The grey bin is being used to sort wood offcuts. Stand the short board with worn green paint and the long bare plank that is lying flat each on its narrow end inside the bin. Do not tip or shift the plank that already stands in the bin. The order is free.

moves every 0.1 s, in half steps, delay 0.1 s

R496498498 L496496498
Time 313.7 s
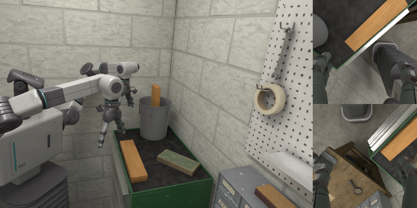C520 R460618457500600500545500589126t500425646i512574647m488574647e377577411 L461616542500600500455500411126t500575645i512426647m488426647e394579605

R496504498e516524490 L496502498e513512502
R498516499e537562469 L499516497e527536509
R502534496e553596459 L502532496e537562511
R504546495502500501500e557612461 L504544497502500501500e539578512
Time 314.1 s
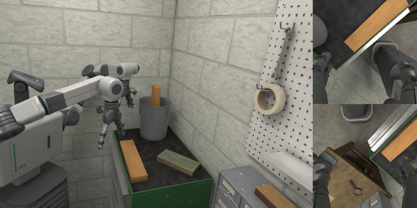C520 R460622457500600500545500589126t500425646i512574647m488574647e383588404 L461621542500600500455500411126t500575645i512426647m488426647e398587607

R502554496e553614468 L501552498e539584512
R496548498e544600477 L498546499500500500500e531578509
R494540499500500500500e537586487 L494538499e527570504
R493532501e534576494 L493532501e524564501
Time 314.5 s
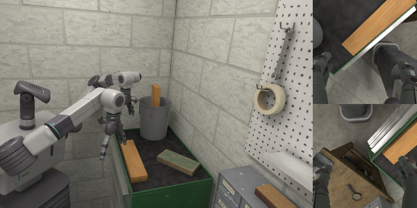C520 R461634457499600501545500589126t500425646i512574647m488574647e392610398 L462632542499600500455500411126t500575645i512426647m488426647e405604609

R494538499e534576494 L494536499e527566500
R496538498e527564495 L496536498e527566500
R496536498e521550494 L498536499e528566498
R496532500e516542494 L496534500e525566499
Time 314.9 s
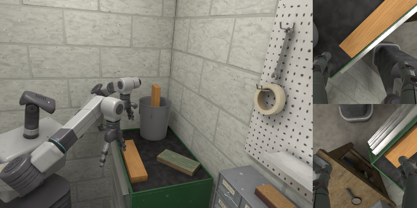C520 R461643457499600501545500589126t500425646i512574647m488574647e398624395 L462641542499600500455500411126t500575645i512426647m488426647e410619610

R493532501e514540494 L491534500e525568499
R490524502e513534495 L490526502e513556495
R490510502498500499500e511526501 L490512502e502536492
R491496500 L492496503e496510494
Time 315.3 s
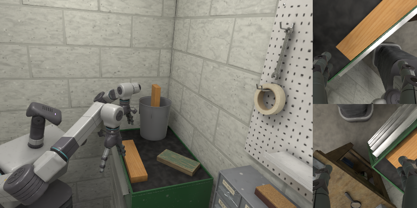C520 R460649457499600501545500589126t500425646i512574647m488574647e400630394 L461647542499600500455500411126t500575645i512426647m488426647e412630610

R493492501 L493492501499500497500e496498498
R493494501501500498500 L494496499
hold
L501502498501500503500
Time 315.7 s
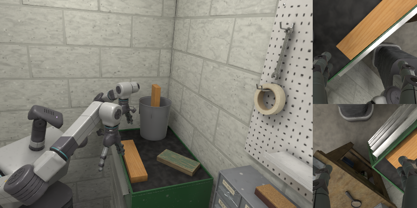C520 R459647458500600500545500589126t500425646i512574647m488574647e400631394 L460646543501600500455500411126t500575645i512426647m488426647e411632610

L506500496501494503500e499486493
L515500496500478500500e477464484
L527502495501458498500e459436471
L543504494501436498500e466428459
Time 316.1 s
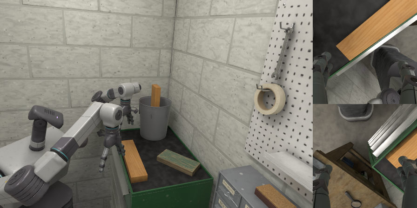C520 R460648457500600500545500589126t500425646i512574647m488574647e400631394 L465647542500600500471500404126t500575645i512426647m488426647e406624606

L554506493500422500500e491438455
L563510493500416500500e517456460
L566510492501414498500e525462459
L563510493501414498500e529466459
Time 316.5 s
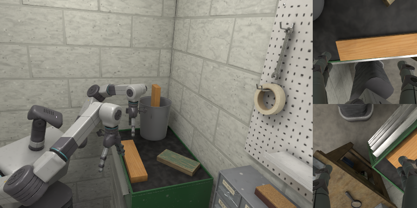C520 R459648457500600500545500589126t500425646i512574647m488574647e400631394 L476649541499600500524501403126t500575645i512426647m488426647e405615600

L562510492501412498500e540478464
L560512491501414498500e547488467
L563516493501412498500e556498472
R498498499 L562516492501414498500e555502473
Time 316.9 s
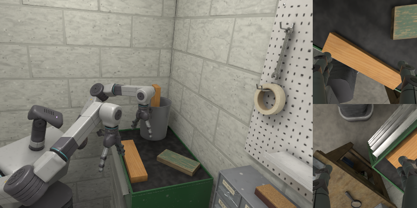C520 R459648457500600500545500589126t500425646i512574647m488574647e400631394 L491652539499600501578501438126t500575645i512426647m488426647e412610592

L563518493501412498500e554502471
L562520492501412498500e556506472
L559524493499414497500e554508471
L561528494499412497500e557514470
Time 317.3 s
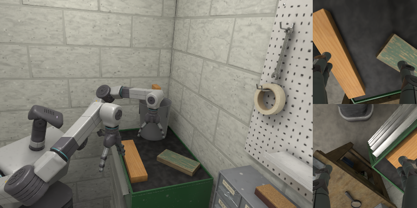C520 R460648457500600500545500589126t500425646i512574647m488574647e400631394 L507657538499600501600501507126t500575645i512426647m488426647e426611585

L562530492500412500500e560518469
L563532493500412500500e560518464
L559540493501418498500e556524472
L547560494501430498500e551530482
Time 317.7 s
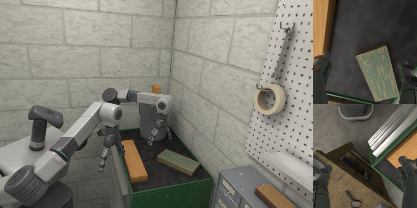C520 R460648457500600500545500589126t500425646i512574647m488574647e400631394 L521666536498600501575501566126t500575645i512426647m488426647e437615579

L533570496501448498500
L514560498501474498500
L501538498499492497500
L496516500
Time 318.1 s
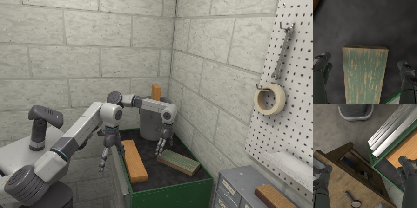C520 R460648457500600500545500589126t500425646i512574647m488574647e400631394 L526679535499600500557500582126t500575645i512426647m488426647e441618579

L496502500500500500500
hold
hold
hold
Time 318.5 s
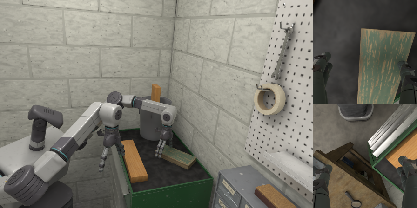C520 R459648457500600500545500589126t500425646i512574647m488574647e400631394 L526680535499600500557500582126t500575645i512426647m488426647e442619579

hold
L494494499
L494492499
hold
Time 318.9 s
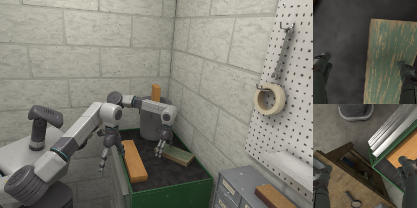C520 R459648457500600500545500589126t500425646i512574647m488574647e400631394 L526679535499600500557500582126t500575645i512426647m488426647e441618579

hold
hold
L498498508503500504500t500498501i500502501m500502501
L502498519506500510500t500490504i500507503m500507503
L508498530512500517500t500498501i500502501m500502501
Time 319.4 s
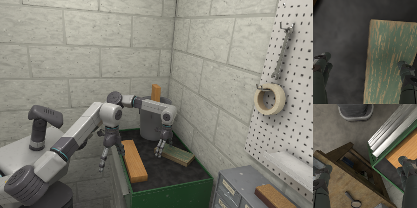C520 R459648457500600500545500589126t500425646i512574647m488574647e400631394 L526679537497600502557500582126t500574646i512427647m488427647e443619577

L512498539516502521500t500491503i500507502m500507502
L515500543517502524500t500484503i500513503m500513503
L512502544517500524500t500478504i500517504m500517504
L507508537515500520500t500508496i500494497m500494497
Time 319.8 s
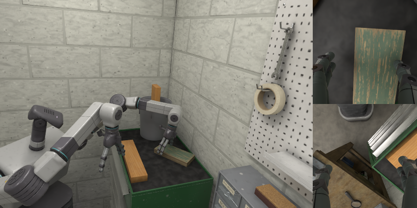C520 R460648457500600500545500589126t500425646i512574647m488574647e400631394 L529680545483598511557501582113t500564649i512434649m488434649e449620570

L499516529511500514500
L492522516505500507500
L488526510
L488526507
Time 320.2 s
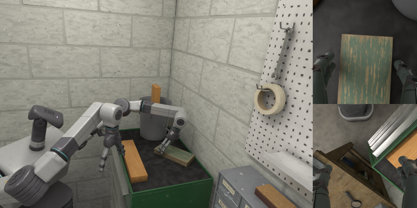C520 R460648457500600500545500589126t500425646i512574647m488574647e400631394 L529684551471594519557501582125t500571646i512430647m488430647e453624566

L487522505
L492512503
hold
hold
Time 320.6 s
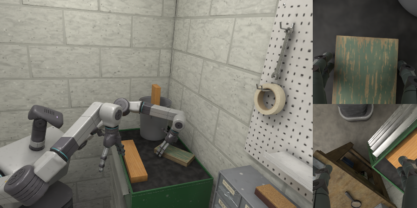C520 R459648457500600500545500589126t500425646i512574647m488574647e400631394 L528689552471594519557501582126t500572645i512429647m488429647e453624568

hold
L496478498
L496460500
L494446499502502501500
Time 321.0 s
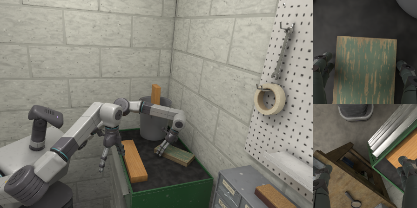C520 R460648457500600500545500589126t500425646i512574647m488574647e400631394 L528685552472594519557501582126t500573645i512429647m488429647e452623567

L494444499505502504500
L495466502509500513500
L494496504515500520500
L488518505514502518500
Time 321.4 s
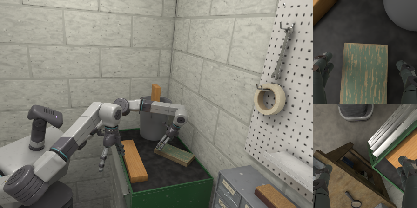C520 R459648457500600500545500589126t500425646i512574647m488574647e400631394 L527679553463590525558501582126t500573645i512429647m488429647e455624560

L483524507508502511500
L480526510505500504500
L479526512
L481524511
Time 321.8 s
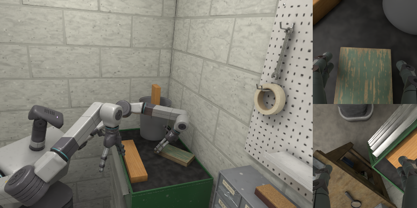C520 R460648458500600500545500589126t500425646i512574647m488574647e400631394 L524684555459586529558500581126t500573645i512429647m488429647e456624561

L485524508
L490512502
hold
hold
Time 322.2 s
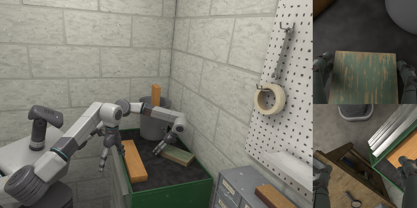C520 R460648457500600500545500589126t500425646i512574647m488574647e400631394 L522689556459586529558500581126t500573645i512429647m488429646e455624564

L496496500
Lt500496500i500503500m500503500
Lt500494500i500505500m500505500
Lt500494500i500505500m500505500
Lt500496500i500505500m500506500
Lt500497500i500505500m500506500
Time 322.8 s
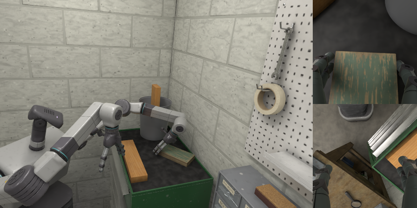C520 R459648457500600500545500589126t500425646i512574647m488574647e400631394 L522688556459587529558500581116t500566645i512434647m488432646e454624564

Li500505500m500506500
Lt500498500i500505500m500506501
Lt500497500i500505500m500507501
Lt500502500i500499500
Li500499500
Lm500506500
Lm500506500
Lt500497500i500501500m500502500
Lt500490502i500506501m500506502
Lt500483502i500511501m500512502
Lt500480502i500515502m500516502
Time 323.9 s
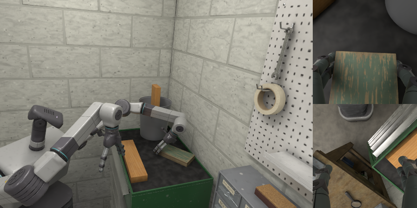C520 R459648457500600500545500589126t500425646i512574647m488574647e400631394 L522688556459587529558501581106t500562646i512440647m488440646e455624564

L496496500t500482502m500517502
L490486502505500504500i500516502m500518502
L480476510508500511500
L456464526511500514500t500482501i500515501
L439454539509500513500
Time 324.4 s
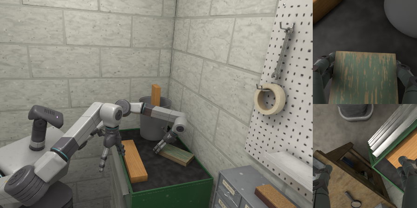C520 R460648457500600500545500589126t500425646i512574647m488574647e400631394 L520686558454583532558501582105t500562646i512440647m488441646e453622564

L453440528499500497500e466478534
L480430510486500478500
L496428500481500471500
L499424497479500470500
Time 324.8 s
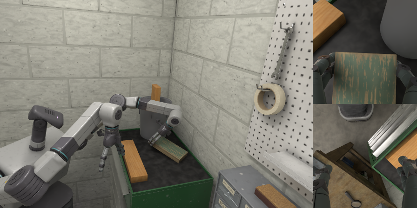C520 R459648458500600500545500589126t500425646i512574647m488574647e400631394 L512676563457585530558500582105t500563645i512441647m488441647e445618572

L499428497479500470500
L500432496477498469500
L505436494478498467500
L510440489480500468500
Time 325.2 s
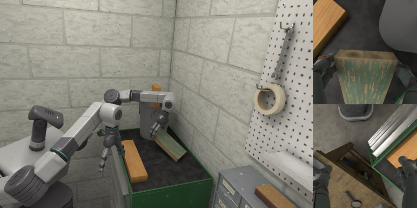C520 R460648457500600500545500589126t500425646i512574647m488574647e400631394 L513661562478597514558501582105t500563645i512441647m488441647e435614581

L517442484478500467500t500481502m500515501
L526444479477500469500
R496498498 L532450475479500470500
L536454471478500467500
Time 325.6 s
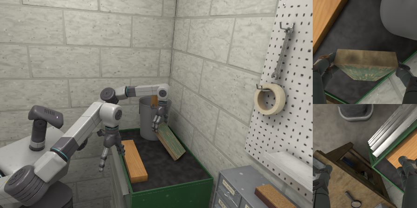C520 R459648457500600500545500589126t500425646i512574647m488574647e400631394 L519649559504600496558501582105t500563646i512441647m488441647e429615587

L540460468478500467500
L540468468478500467500
L543472466478500467500i500518502m500505500
L546474465478500467500t500480501i500523502m500505500
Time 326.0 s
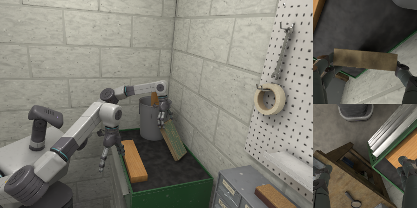C520 R459648457500600500545500589126t500425646i512574647m488574647e400631394 L528642552524595482558501582099t500560646i512439646m488450647e428617590

L546482465479500470500t500482500i500524502m500507500
L550486462481500471500
L553492459493500488500
L557496456506500505500i500527501m500502499
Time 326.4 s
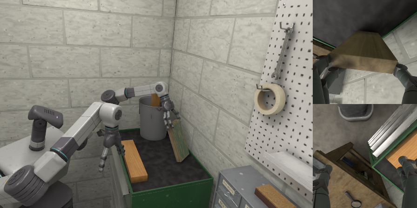C520 R459648458500600500545500589126t500425646i512574647m488574647e400631394 L541637543545583467558501582094t500558646i512437646m488458648e432620590

L548502461512500512500
L531508473510500512500
L512510488507500508500
L502510496
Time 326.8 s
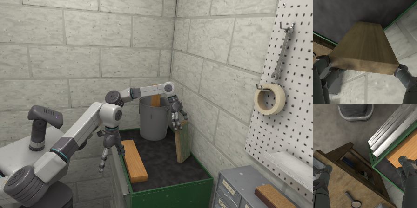C520 R460648457500600500545500589126t500425646i512574647m488574647e400631394 L550636537539587471558501582094t500559645i512438646m488459647e440617578

Li500525502m500500501
L496510498
L499510497
L507510495499500502500
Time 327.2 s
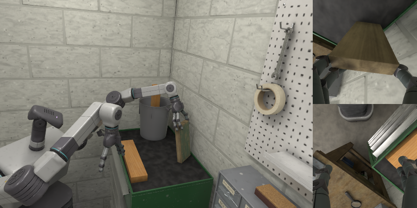C520 R459648458500600500545500589126t500425646i512574647m488574647e400631394 L550636537538588472558501582094t500559645i512438645m488458647e442617576

L517508493
L524508492498502504500
L525508490497502505500
L525506490496500503500
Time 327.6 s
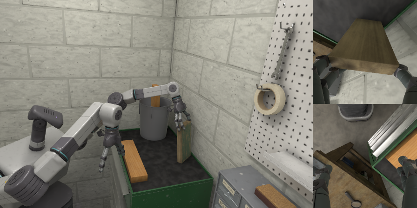C520 R459648457500600500545500589126t500425646i512574647m488574647e400631394 L554636536537588470558504581094t500559645i512438646m488458647e446618572

L520504490497500501500
L510502494
Li500524502
hold
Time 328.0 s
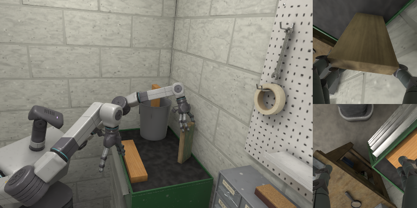C520 R460648457500600500545500589126t500425646i512574647m488574647e400631394 L559636534535588468558507581094t500558645i512437646m488457648e452621566

L495500502500500500500
Li500526502m500502500
hold
Lt500487501i500519502
Lt500496501i500506501m500501500
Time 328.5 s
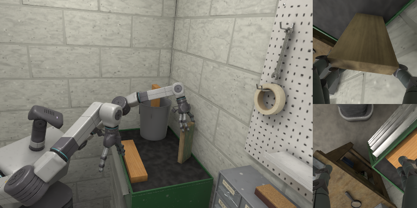C520 R459648457500600500545500589126t500425646i512574647m488574647e400631394 L559636534535588468558507581095t500559645i512436645m488457648e452621566

Lt500501500i500499500m500499500
Li500499500m500498500
Lt500502500i500499500m500498500
Lt500503500i500499500m500497500
Lt500505500i500496501m500492500
Lt500509500i500491501m500478499
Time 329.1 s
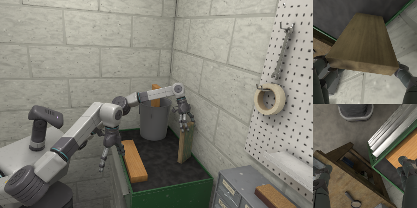C520 R460648457500600500545500589126t500425646i512574647m488574647e400631394 L559637534535588468558507581102t500562645i512433645m488453648e451621566

Lt500510500m500471497
Lt500507500i500496501m500481498
Lt500503500i500500501m500492499
Li500503501m500501500
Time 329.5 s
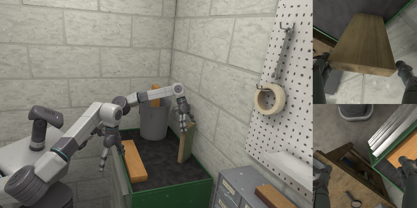C520 R459648457500600500545500589126t500425646i512574647m488574647e400631394 L559637534535588468558507581126t500572645i512425646m488428646e451621566

Li500504500
Li500504500e518518495
Lt500499500e521526497
Li500501500e521528497
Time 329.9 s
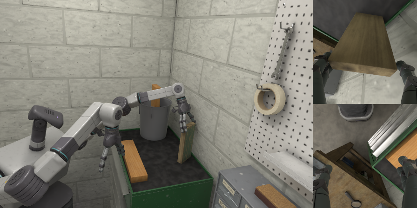C520 R459648457500600500545500589126t500425646i512574647m488574647e400631394 L559637534535588468558506581125t500572645i512429647m488430646e452622566

hold
Le521524493
hold
Le520524490
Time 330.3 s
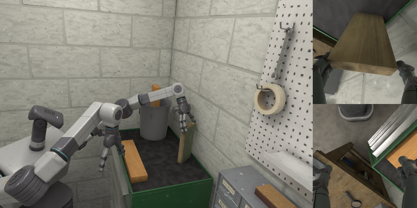C520 R459648457500600500545500589126t500425646i512574647m488574647e400631394 L559637534535588468558507581124t500571645i512430647m488430646e454626567

hold
Le521524488
hold
Le517520488
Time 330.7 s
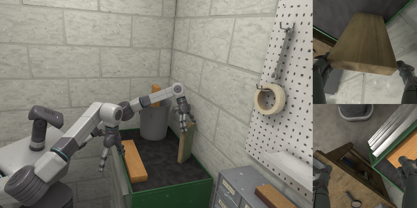C520 R460648457500600500545500589126t500425646i512574647m488574647e400631394 L560637534535588468558507581124t500571645i512430647m488430646e457631568

L495496497
Le517518484
hold
Le514518485
